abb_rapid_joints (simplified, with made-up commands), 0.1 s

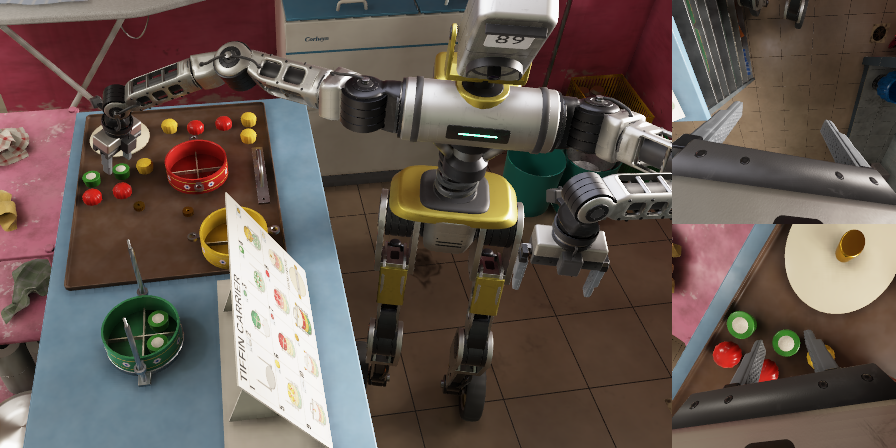R joints 92 115 -124 41 -76 57 42, -47 -818 49, -11 -24 -97, -91 42 0, 55. L joints 108 41 -89 113 -73 97 -107, 379 137 265, 0 0 -100, 0 100 0, 110. Torso joints 468. Base. Camera 1161 -170 1189, -68 -6 -73, -12 99 3
T_ROB_R: MoveAbsJ [91.8,115.0,-124.2,41.1,-75.6,56.9,41.5], v10, fine, tool0;
T_ROB_R: g_MoveTo 55.0;
T_ROB_L: MoveAbsJ [107.7,41.4,-88.6,112.7,-72.6,96.7,-107.4], v10, fine, tool0;
T_ROB_L: g_MoveTo 110.0;
Set_torso [467.8];
Set_base [0.0,0.0,0.0];

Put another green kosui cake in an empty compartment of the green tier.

T_ROB_R: MoveAbsJ [92.5,114.8,-125.1,40.9,-75.5,56.6,41.7], v40, fine, tool0;
Set_base [0.0,-0.1,0.0];
